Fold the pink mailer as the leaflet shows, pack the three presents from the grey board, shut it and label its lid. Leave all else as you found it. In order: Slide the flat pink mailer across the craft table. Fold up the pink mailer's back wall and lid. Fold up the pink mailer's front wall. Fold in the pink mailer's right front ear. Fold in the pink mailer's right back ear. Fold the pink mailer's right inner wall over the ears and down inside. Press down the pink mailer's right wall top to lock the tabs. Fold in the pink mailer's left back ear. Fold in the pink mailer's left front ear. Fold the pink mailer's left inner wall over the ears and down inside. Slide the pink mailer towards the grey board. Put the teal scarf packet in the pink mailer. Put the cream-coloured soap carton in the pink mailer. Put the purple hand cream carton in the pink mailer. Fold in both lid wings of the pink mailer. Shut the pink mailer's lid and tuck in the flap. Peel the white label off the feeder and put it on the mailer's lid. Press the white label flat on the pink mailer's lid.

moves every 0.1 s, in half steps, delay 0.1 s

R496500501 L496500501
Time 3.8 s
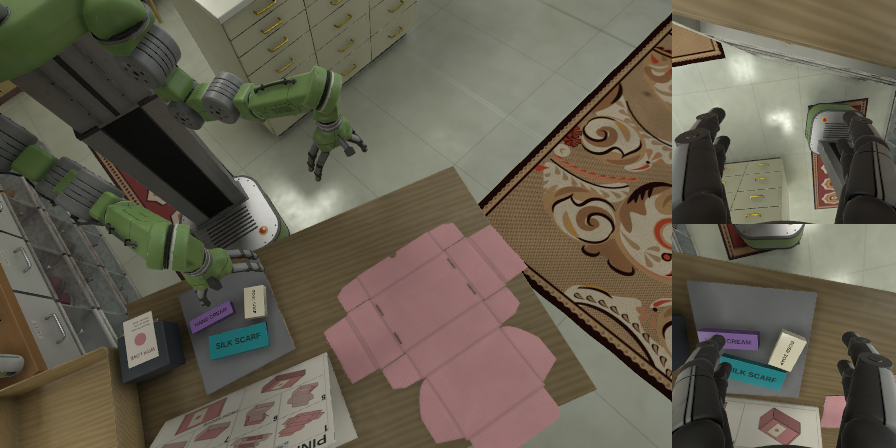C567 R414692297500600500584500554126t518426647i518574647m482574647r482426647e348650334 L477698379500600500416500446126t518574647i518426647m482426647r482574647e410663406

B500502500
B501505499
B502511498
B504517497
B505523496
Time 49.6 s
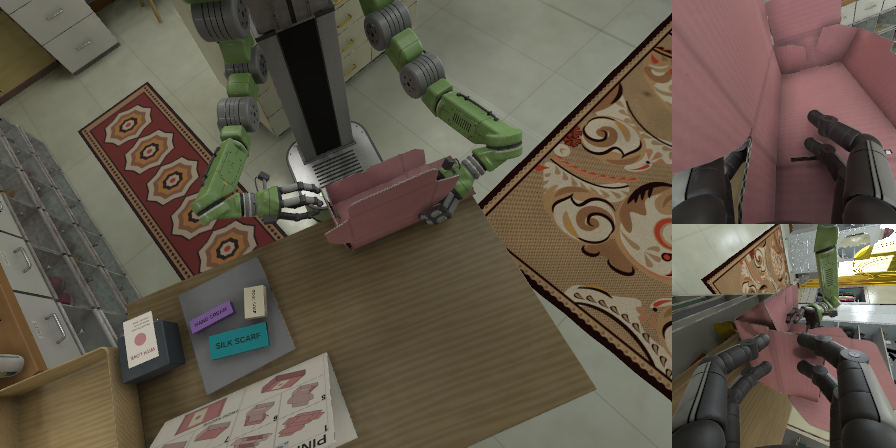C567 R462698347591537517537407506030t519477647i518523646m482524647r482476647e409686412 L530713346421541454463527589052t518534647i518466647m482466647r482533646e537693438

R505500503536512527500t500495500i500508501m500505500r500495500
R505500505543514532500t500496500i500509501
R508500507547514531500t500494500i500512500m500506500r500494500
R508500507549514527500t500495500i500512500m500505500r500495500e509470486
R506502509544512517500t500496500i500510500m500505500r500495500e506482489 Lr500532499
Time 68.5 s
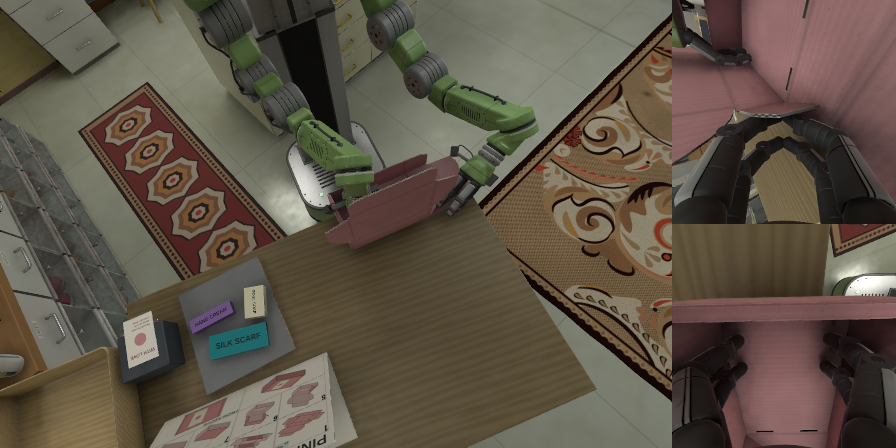C567 R491718344500600500461500592088t518448647i518552646m482551646r482446646e446674404 L546715349438555445542583535000t518504646i518492647m482494647r482506647e539698442

Rr500501501 L434498526505528495500
Ri500492501 L427498501504524497500r500495497
Ri500493501 L426498479502518500500m500505497
Rr500501501 L437498464
Rm500503500 L454498457502502500500m500504498
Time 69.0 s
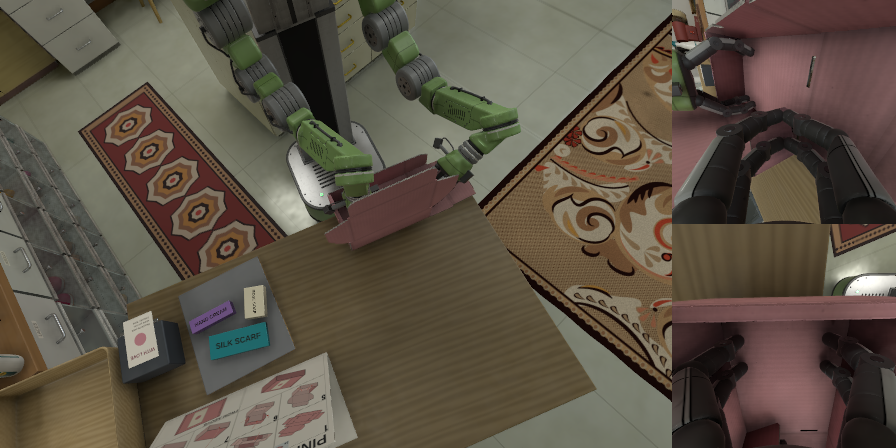C567 R491718344500600500461500592087t518448647i518551646m482551647r482447647e446674404 L530714354430559459552581528000t518505646i518492646m482495646r482507647e534699442

Ri500494501r500502501 L474498463502494498500r500495498
L491500477503488495500
Rm500503500 L506500507503486493500m500504498
L516494539499492496500
Ri500494501 L524480564496494489500
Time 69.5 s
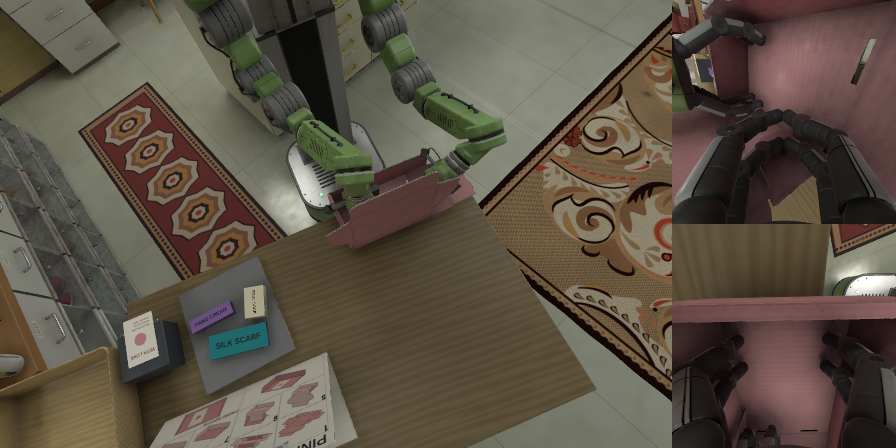C567 R491718344500600500461500592087t518448647i518551646m482552647r482447647e446674404 L524714348434562457552579533000t518505646i518492646m482494646r482506646e530698439

Rr500502500 L528460576488490474500
Ri500495501m500503500 L524446577489486455500i500503498r500496498
Rr500503500 L514442569492482440500
Rr500503501 L500446567500480433500
L485454583512482432500
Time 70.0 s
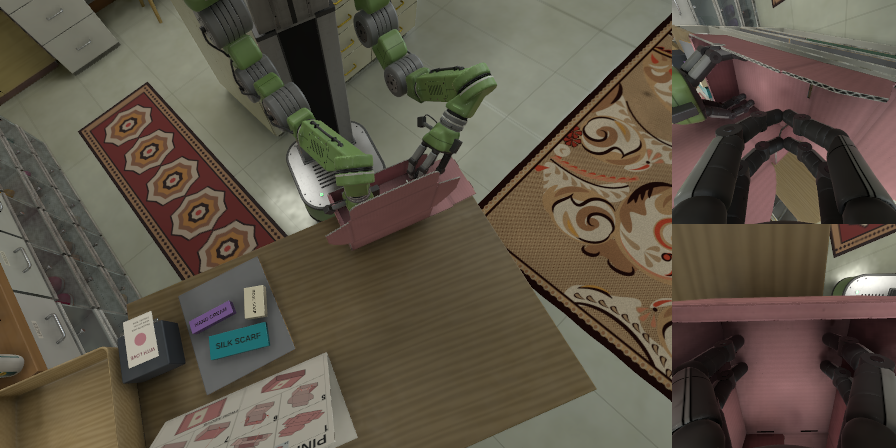C567 R491718344500600500461500592087t518448647i518551646m482552646r482447646e447674404 L531704366459574446570563534000t518505646i518492646m482494646r482506646e525705452

L471470596520484439500t500498499m500504498
L460490600518486447500
Ri500496502 L455522589514490460500e436506585
Rr500504502 L458560570511494473500
L464588540507496484500e469548576
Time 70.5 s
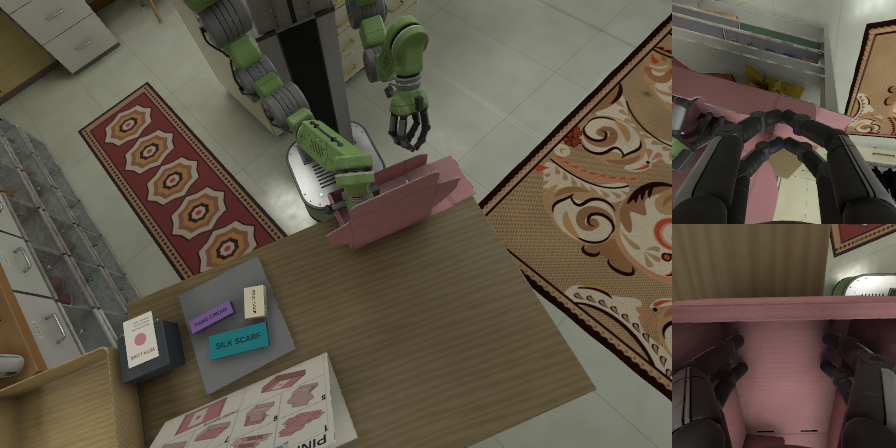C567 R491718344500600500461500592087t518448647i518551646m482552646r482447646e447673404 L524700389508588452585519549000t518504646i518491646m482494646r482506646e508704467

L470600511
Ri500497501m500499500r500505501 L494582491502500498500
Rm500498500 L533546483500502502500
Ri500498501 L562518475501502506500i500504499m500503498
Rm500498500r500505501 L569506467502502512500
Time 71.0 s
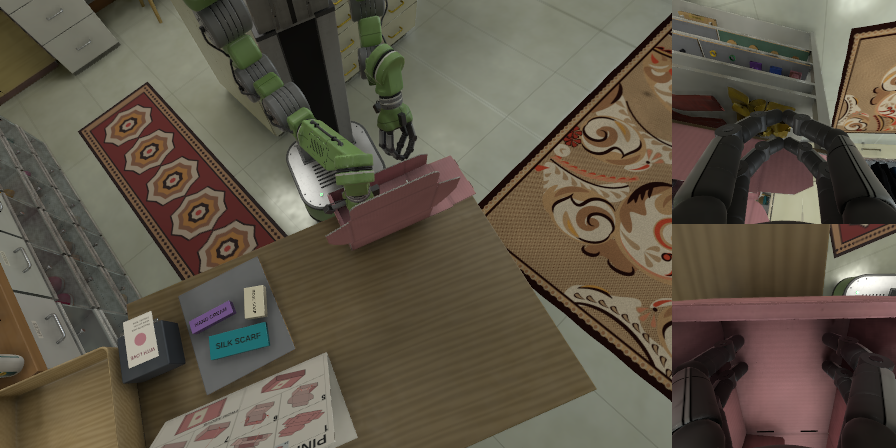C567 R491718344500600500461500592087t518448647i518551647m482554647r482447647e447674404 L521719393515588455585512551000t518504646i518491646m482494646r482506646e504714478

L554496456506504521500
Ri500498501m500497500 L532480440513508532500m500504499
L518474429513510542500r500497499
Ri500499501r500506500 L515478423506510550500
L513490428499510555500
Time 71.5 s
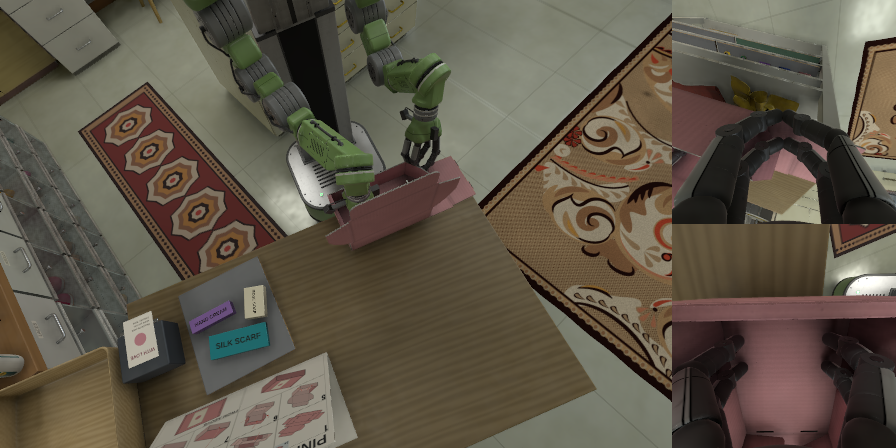C567 R491718344500600500461500592087t518448647i518551646m482553646r482447647e447674404 L533717380491592462583528548000t518505646i518491646m482494646r482506646e514704461

Rm500497501 L510496432494512560500
Rr500506501 L492500444486510562500m500503498
Ri500499502 L465504458480506559500
L440508478482504549500r500497498
Rm500496501 L428506497491504533500
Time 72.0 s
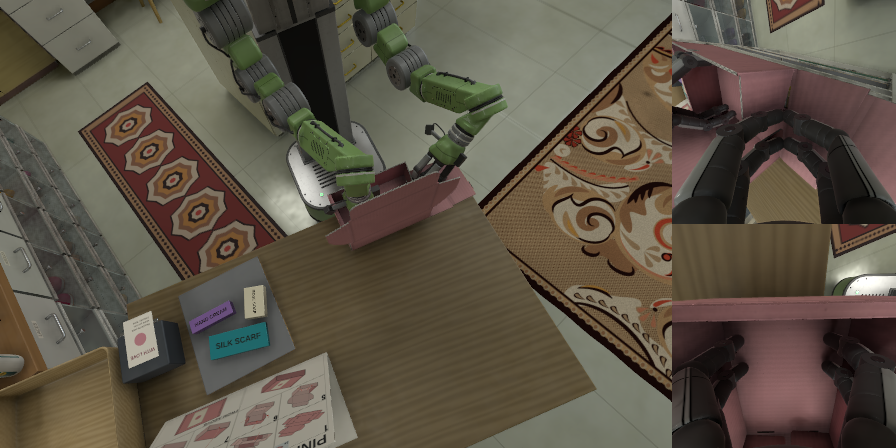C567 R491718344500600500461500592088t518448647i518552646m482554646r482448646e447673404 L531715364443571459561570537000t518505646i518492646m482494646r482507646e528697450

Rm500496500 L431504510496506519500t500498499
Ri500499501m500496500 L445502520500508510500m500503499
Rm500496500 L464498522500514502500
L481490516499522494500
Rr500506502 L508488509499514494500t500494497i500508496m500509496r500491496
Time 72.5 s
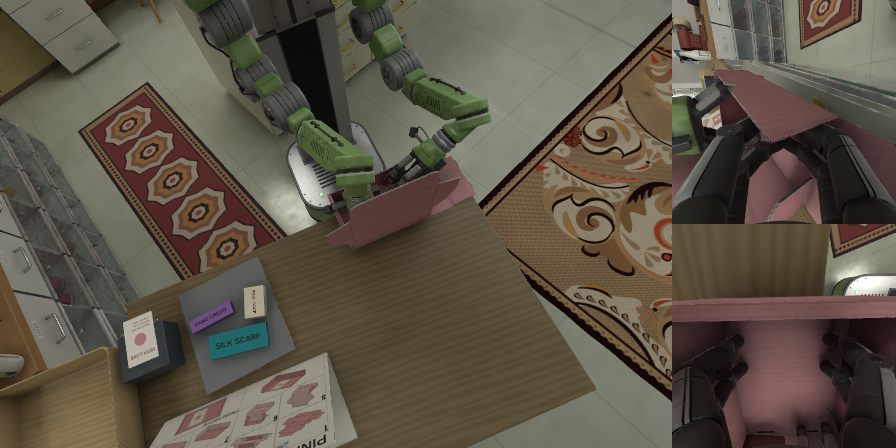C567 R491718344500600500461500592088t518448647i518552647m482551646r482448646e447673404 L516715366429558461550581530000t518505646i518492646m482493646r482507645e523701454

Ri500499501 L540488508498490498500t500485492i500520489m500521489r500479489
L573492515496476503500t500477486i500531479m500533479r500467479
L595494525495478507500t500479487i500530481m500531480r500469480
Rm500498501r500504501 L607494533492486512500t500477486i500533478m500534477r500466477
Rm500499501r500504501 L609494541491488514500
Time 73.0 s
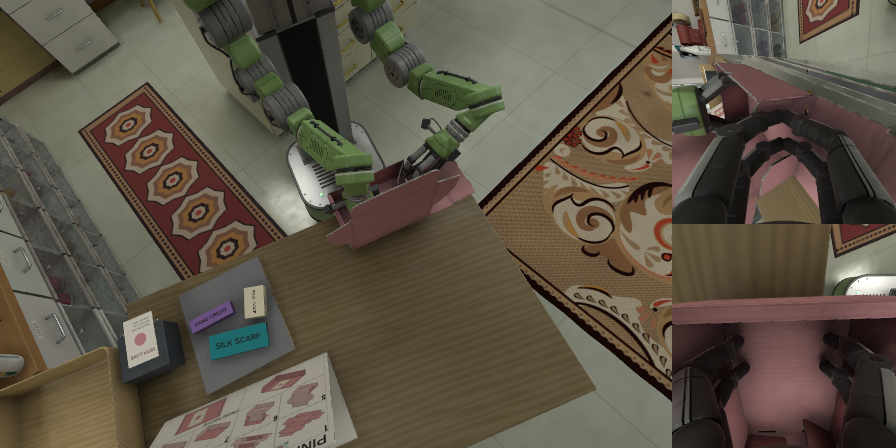C567 R491718344500600500461500592088t518448647i518552647m482551646r482449647e447674404 L529713370431557455549582530000t518503645i518493645m482495645r482505645e527700457

Rr500503501 L599494545491486514500
L582494542492484510500
Ri500499501 L556496531495486507500m500534477r500466477
Rm500499501r500502501 L526498515t500484490i500525485m500527484r500473484
Lt500491495i500516492m500518491r500482491
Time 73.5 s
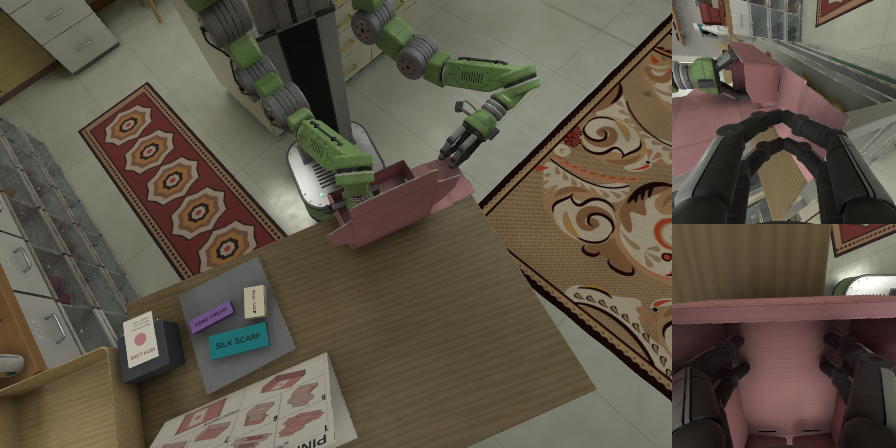C567 R491718344500600500461500592088t518448647i518552647m482551647r482449647e446674404 L552711380432546443536589529000t518503645i518493645m482495645r482505645e536699463

L497500496500500500500t500498498i500506497m500508497r500492497
Rm500500501r500501500 Lt500501500i500501500m500503499r500497499
Rm500501500
L505502515498498502500i500501499m500503498r500497498
Ri500499500 L515506544493494506500
